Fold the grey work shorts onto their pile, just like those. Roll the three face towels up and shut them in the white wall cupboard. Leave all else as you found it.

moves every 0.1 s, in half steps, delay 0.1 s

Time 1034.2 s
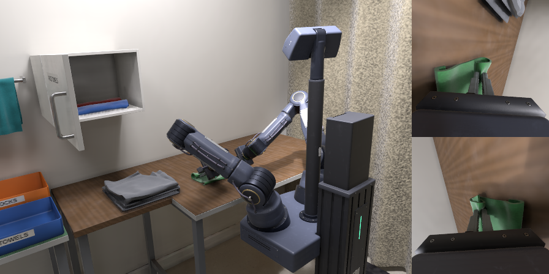C517 R528665655455563563537577449007e613579638 L483664622454563563463423551007e472582534

hold
hold
R502498499500500500514 L501498498
hold
hold
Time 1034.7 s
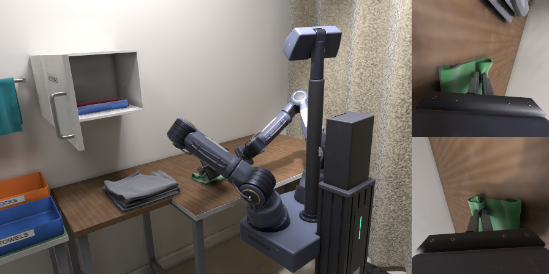C517 R528665655455565562538576448007e613579638 L483665622455564562463423552007e472582534

hold
hold
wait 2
R500498500
R499494502
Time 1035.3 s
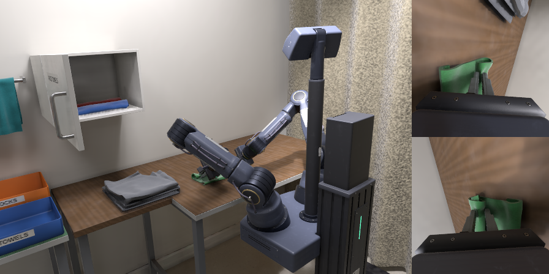C517 R528665655455564562538577448021e613578638 L483665622455564562463423552007e472582534

hold
hold
hold
R503498497
R510494485492500494500
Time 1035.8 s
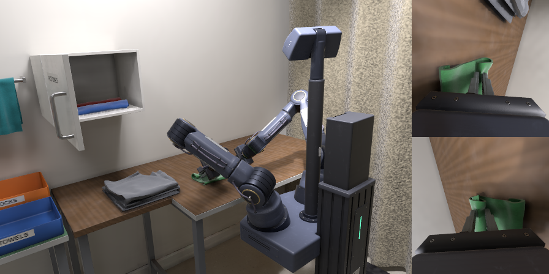C517 R528664656455565562538576448021e613578638 L483665622455564562463423552007e472582534

R518488474484500488500
R517482477477500485500
R509478487474500482500
R501474498472500481500
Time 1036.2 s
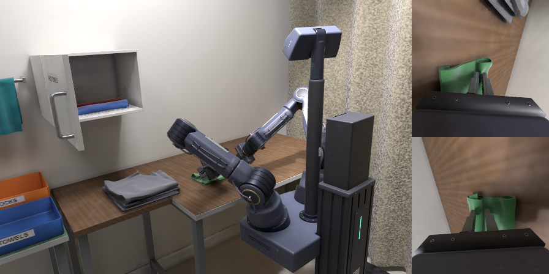C517 R531662652461575554544566439021e616572632 L483665622455564562463423552007e472582534

R496470499472500481500
R497474503472500481500
R497480503472500481510
R497490505470500479500
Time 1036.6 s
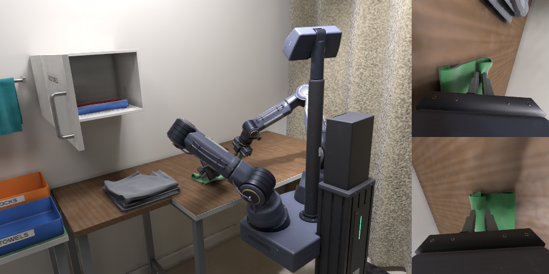C517 R530656653473588538552547428021e616571632 L483665622455564562463423552007e472582534

R495496504470500479500
R493502506472500481500
R490502509474500480500
R491502513474500480500e456548530
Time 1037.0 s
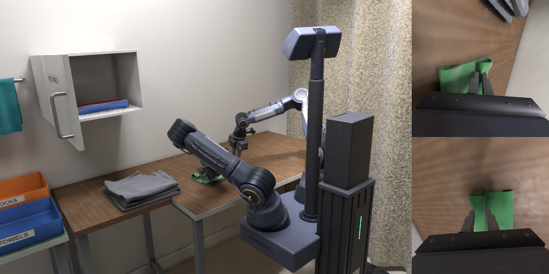C517 R529656654487597518557523421031e611578637 L483665622455564562463423552007e472582534

R490502515471500479500
R488502516472500481500
R486502516474500482500
R492500510484500488500
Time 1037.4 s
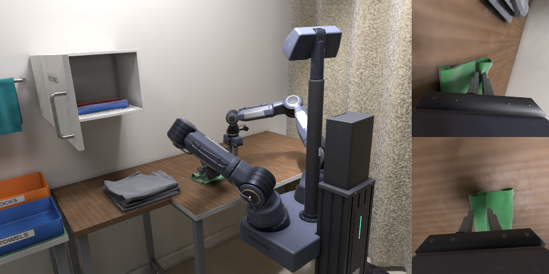C517 R526656657501600498559498419031e600588642 L483665622455564562463423552007e472582534

hold
R501498498
hold
R500500500500500500500
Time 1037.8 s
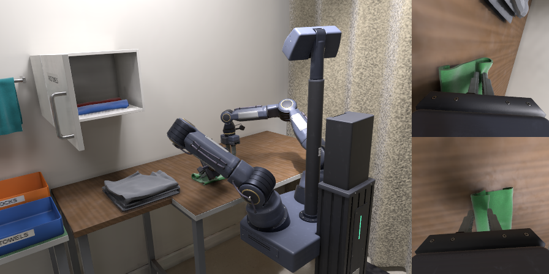C517 R525656658505600493558492419031e598589642 L483665622455564562463423552007e472582534

R499508502495500497500
R495518505493500496500
R497526505492500494500
R499526502493500496500
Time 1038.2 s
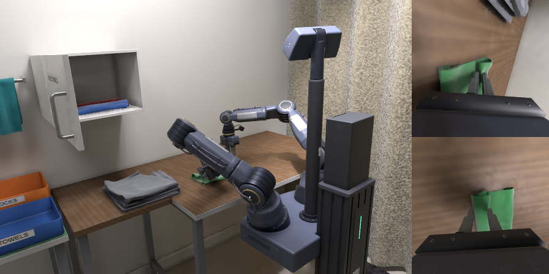C517 R524659659507599490558487420031e594593643 L483665622455564562463423552007e472582534

R500526500
R501526498
R503526497
R503524497
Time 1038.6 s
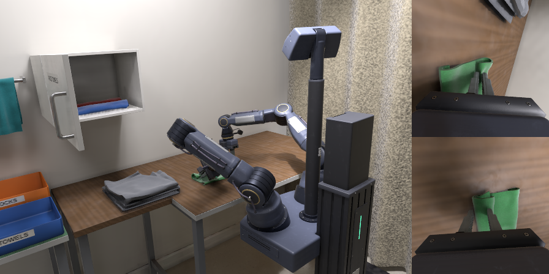C517 R524665659509599487558484420031e593596644 L483665622455564562463423552007e472582534

R503516497
R503506497500500500497
R501502498499500498500
hold
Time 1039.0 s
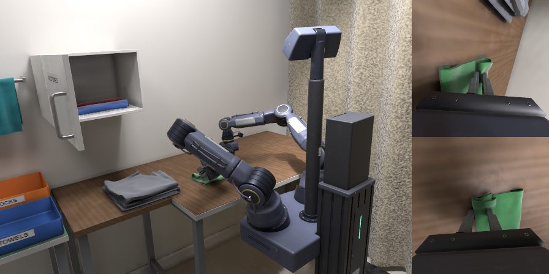C517 R524667659509599487558484420031e593596644 L483665622455564562463423552007e472582534

R502502499498500499500
R502502499498500499497
R502502499498500499500
R502500499498500499497
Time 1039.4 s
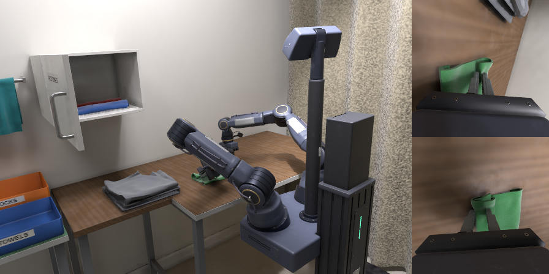C517 R524667659510598485558482420026e592597644 L483665622455564562463423552007e472582534

hold
R502502499500498500497
hold
R502502499502500499497
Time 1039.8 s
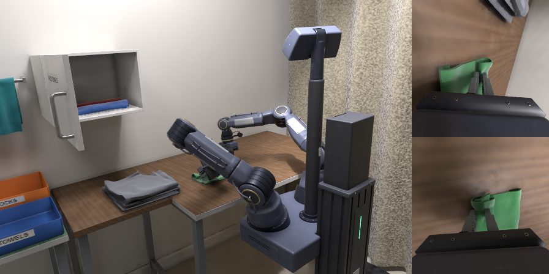C517 R524667659511598484558481421022e592598644 L483665622455564562463423552007e472582534

hold
R502502499502500499497
R502502499500500500500
R502502499500500500497
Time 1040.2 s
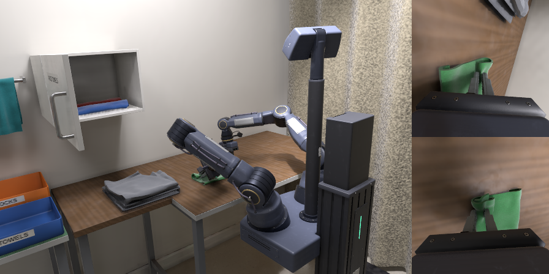C517 R524667659511598485558481421018e592597644 L483665622455564562463423552007e472582534

hold
R501504498500500500497
L499498498500500500514
R502504499500500500497
hold
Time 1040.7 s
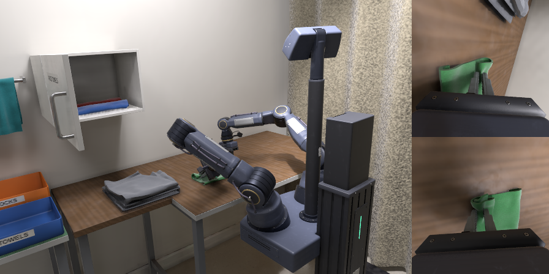C517 R524667659511598484558481421015e592597644 L483665622455564562463423552011e472582534

L502500499
hold
R503502497502500499497 L501496502
L499492502
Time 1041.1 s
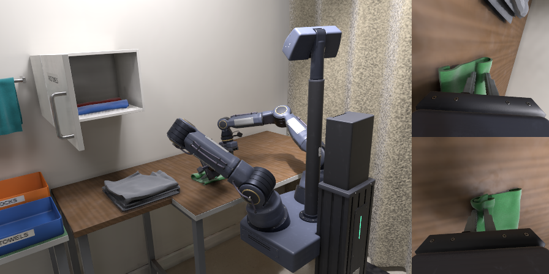C517 R524667659511598484558481421014e592597644 L483665622455564562463423552021e472582534

R502504499500500500497 L499492502
R502504499
R502504499500500500497
L503498497499500498500
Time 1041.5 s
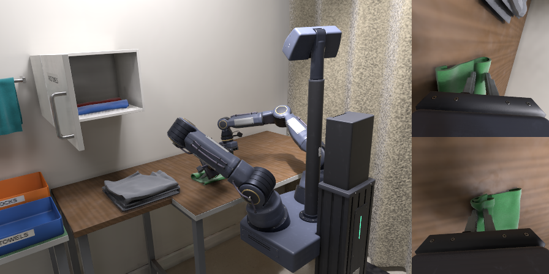C517 R524667659511598484558481421013e592597644 L483664623455564562463423552021e472581534

L511494487492500494500
L516488475484500488500
L517482477477500485500
L509480487474500482500
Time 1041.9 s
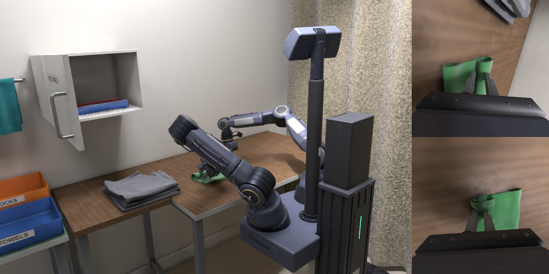C517 R524667659511598484558481421013e592597644 L485662619460573555457432559021e475576530

R502504499500500500497 L504476499474500480500
L501472502472500481500
R503504497 L499474504472500481500
L497480505471500479510
